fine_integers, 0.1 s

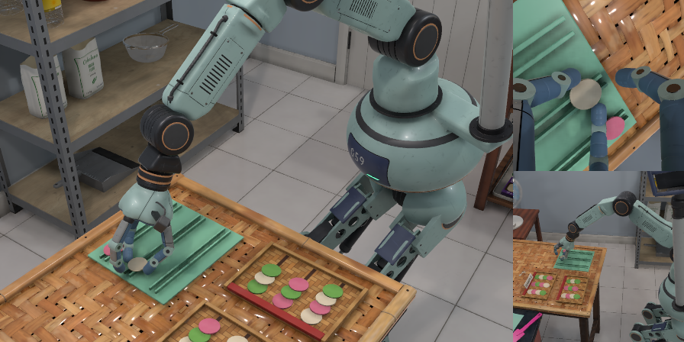R 670 106 45, 42 15 -89, 71 -66 23, 41, tips 0 -29 146, 24 14 146, -24 15 147. Base. Camera 929 944 853, -43 -69 -58, -85 53 0
66995,10633,4451,27326,12698,7096,4073,0,-2876,14642,2433,1384,14618,-2431,1458,14659,0,0,0

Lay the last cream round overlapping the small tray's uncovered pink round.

66611,10942,5667,27315,12698,7106,3884,0,-2866,14627,2434,1402,14623,-2347,1376,14642,-2,-1,-1
